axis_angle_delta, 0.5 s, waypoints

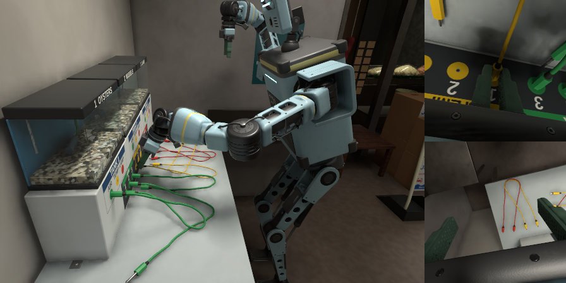R 295 -316 401, 0 0 -100, 0 100 0, 110. L 673 215 55, 50 2 -87, -1 100 1, 11. Base. Camera 479 1062 545, -8 -90 -42, -100 7 3

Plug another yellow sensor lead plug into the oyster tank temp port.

right position: 0.0 0.0 0.0
left position: -2.5 -1.1 2.5; rotation: -0.04 0.08 -1.00 0.8; gripper: 2.7
base: 0.0 0.0 0.0
